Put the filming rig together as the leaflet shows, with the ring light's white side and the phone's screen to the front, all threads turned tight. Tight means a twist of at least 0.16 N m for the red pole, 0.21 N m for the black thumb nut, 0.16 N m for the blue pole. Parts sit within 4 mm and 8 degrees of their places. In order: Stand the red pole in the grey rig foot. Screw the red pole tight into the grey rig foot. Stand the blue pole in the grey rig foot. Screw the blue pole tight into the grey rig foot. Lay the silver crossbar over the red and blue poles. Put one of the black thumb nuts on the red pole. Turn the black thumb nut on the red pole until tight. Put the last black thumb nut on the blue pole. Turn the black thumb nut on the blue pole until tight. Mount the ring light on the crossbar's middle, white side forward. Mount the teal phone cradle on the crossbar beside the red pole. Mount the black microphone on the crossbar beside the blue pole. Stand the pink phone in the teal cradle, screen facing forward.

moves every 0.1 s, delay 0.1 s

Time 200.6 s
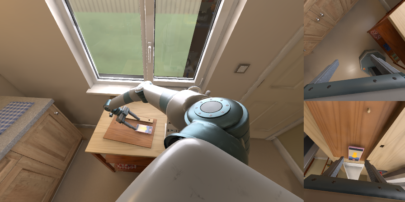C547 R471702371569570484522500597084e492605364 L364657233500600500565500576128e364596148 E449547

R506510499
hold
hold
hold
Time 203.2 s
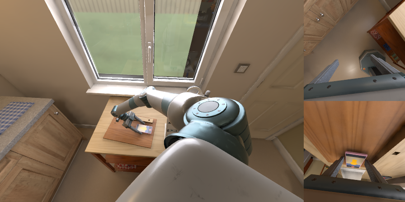C547 R479713370569571484522500598084e497611362 L364657233500600500564500576128e364596148 E449547

R501499500501501500460
R501499500500500500460
R501499500500500500490
R501499499500500500490
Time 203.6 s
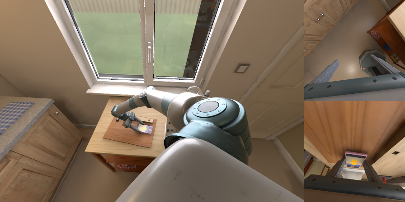C547 R479713370569571484523500597069e497611362 L364657233500600500565500576128e364596148 E449547

R501499499500500500490
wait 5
R501488500
R502475501500501501500
R506459504501503503500
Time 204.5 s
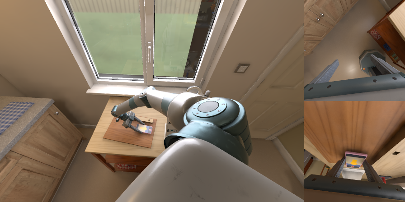C547 R479712370569571484522500597069e498609364 L364657233500600500565500576128e364596148 E449547

R513449508501506505500e539464534
R523448515502512509500
R530451521504517513500
R537458527506521516500
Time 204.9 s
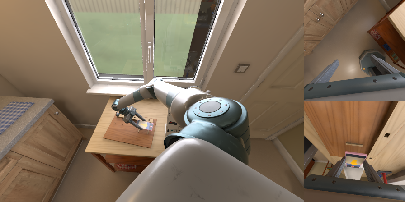C547 R484696373562576481530499595069e516597376 L364657233500600500565500576128e364596148 E449547

R540463531507523518500
R542466533508523518500
R542467534510523517500
R542467534511523516500
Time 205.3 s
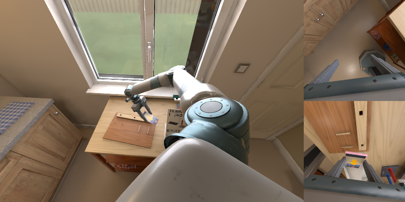C547 R496684383540589476553500585069e546584380 L363657233500600500564500576128e363596148 E449547

R541467535513523516500
R541466536514524515500
R542466536515524514500
R543465537516523513500
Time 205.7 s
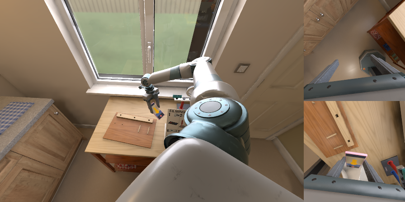C547 R509674394517597482574499567069e572571376 L363657233500600500564500576128e363596148 E449547

R543465537516523512500
R543465538517523511500
R544464538518523510500
R545464539519523509500
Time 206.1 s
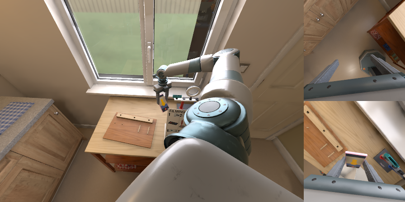C547 R524663407501600499589499545069e591558367 L363657233500600500564500576128e363596148 E449547

R546464538520523508500
R546463539520523506500e535474473
R547463539520523505500
R547462539520523503500
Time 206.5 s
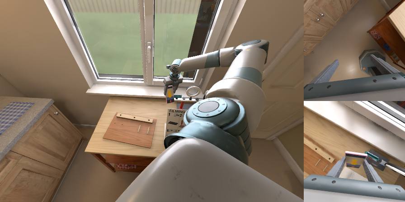C547 R539652420496597522598500520069e604548357 L363657233500600500564500576128e363596148 E449547

R547466537520523502500
R540480531517519501500
R531496523513515500500
R518506513
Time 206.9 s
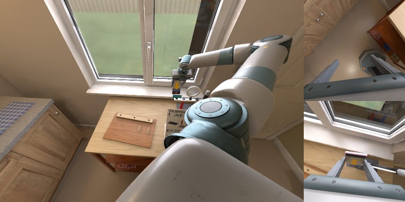C547 R554643432502591542600500496069e609544352 L363657233500600500564500576128e363596148 E449547

R509506506504504499500
R502503501
hold
hold
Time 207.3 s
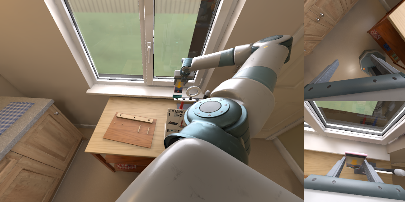C547 R557645434505588546600500490069e608544352 L363657233500600500565500576128e363596148 E449547

hold
hold
hold
hold
R500498498
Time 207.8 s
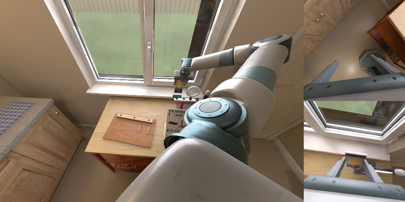C547 R557645434505588546600500490069e608544352 L363657233500600500564500576128e363596148 E449547

R499498497
hold
hold
hold
hold
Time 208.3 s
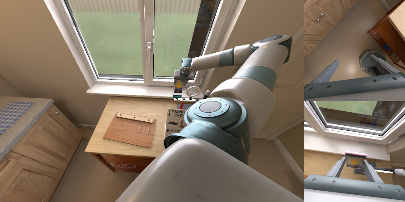C547 R557645434505588546600500490069e608544352 L363657233500600500565500576128e363596148 E449547

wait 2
R501507498
R502517499501500501500
R502521499
R502518500
R501512500
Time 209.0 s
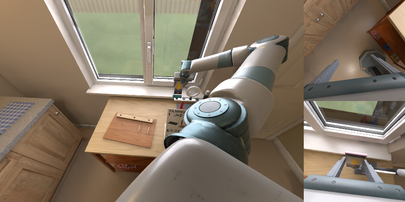C547 R557651434504588547600500490069e607546354 L363657233500600500565500576128e363596148 E449547

R500508501
R500504501502500499500
R500502499505500499500
R501500493512500498500
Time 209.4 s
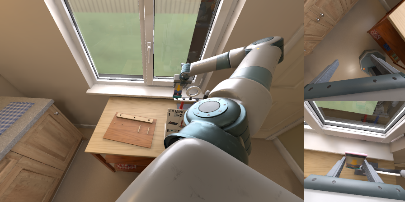C547 R557654435504588548600500490069e606547355 L363657233500600500564500576128e363596148 E449547

R501500487518500498500
R500501482522500498500
R499504482521500499500
R497508487515499500500
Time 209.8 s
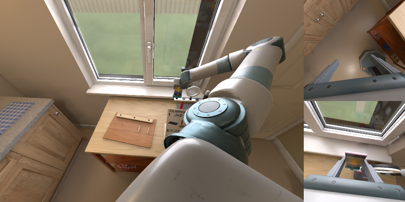C547 R558655432507577564599499490069e607547354 L363657233500600500564500576128e363596149 E449547

R497509493
R499507497
hold
hold
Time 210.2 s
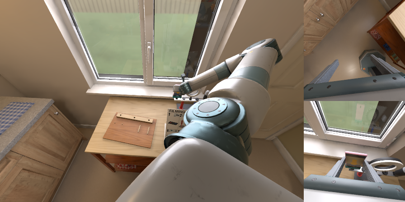C547 R557658429507570571600500491069e605549355 L363657233500600500564500576128e363596148 E449547

hold
hold
hold
R500499499
R500499499500500500521
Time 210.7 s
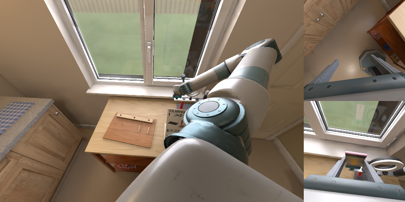C547 R557658429507570571600500491069e605549356 L363657233500600500565500576128e363596148 E449547

hold
hold
hold
R500498497
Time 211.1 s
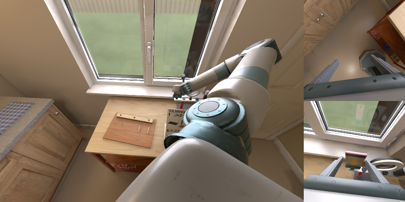C547 R557658429507570571600500491090e605549356 L363657233500600500564500576128e363596148 E449547

R500493492
R499485486
R499475477e515489485
R498467470e518487481
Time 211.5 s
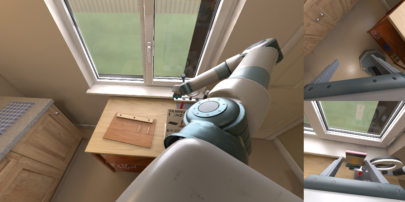C547 R556656427507570571600500491090e607547353 L363657233500600500565500576128e363596148 E449547

R498461466
R498458466
R498461469
R498465474
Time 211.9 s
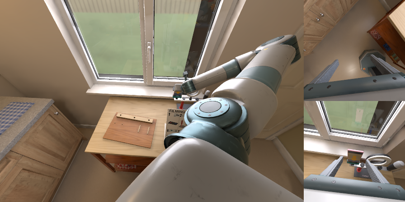C547 R555643417507570571600500491090e614541346 L363657233500600500564500576128e363596149 E449547

R499476482
R499486489
R500494495
hold
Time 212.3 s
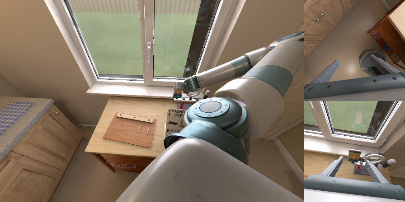C546 R555636411507570571600500491090e616539342 L363657233500600500564500576128e363596149 E449547

hold
hold
hold
hold
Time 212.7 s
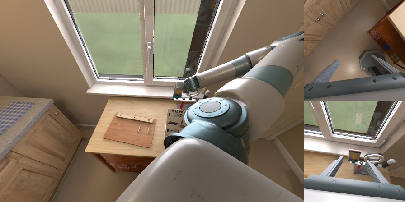C547 R555636411507570571600500491090e616539342 L363657233500600500565500576128e363596149 E449547

hold
hold
hold
hold
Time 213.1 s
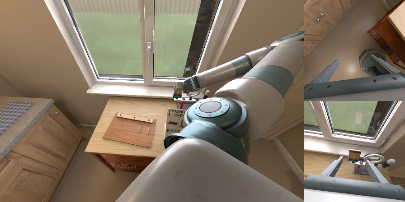C547 R555636411507570571600500491090e616539342 L363657233500600500565500576128e363596149 E449547

hold
hold
hold
hold
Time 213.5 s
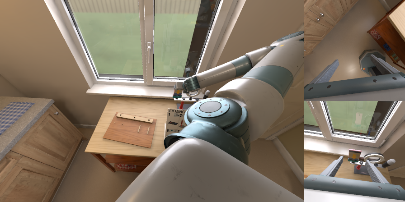C547 R555636411507570571600500491090e616539342 L363657233500600500565500576128e363596149 E449547

done
